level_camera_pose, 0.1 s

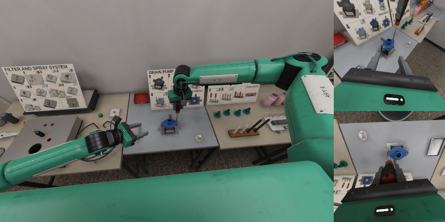R 63 522 421, -1 100 1, -97 -1 -24, 33. L -124 548 298, 67 50 54, 64 -1 -77, 55. Base. Head -5 53. Camera 1623, 0 80 60, 100 0 0
R516630355499600501403499476033 L469637324567550554564499423055 B500500500 E500500

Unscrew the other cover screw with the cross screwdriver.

R516630355499600500403499523000 E499500
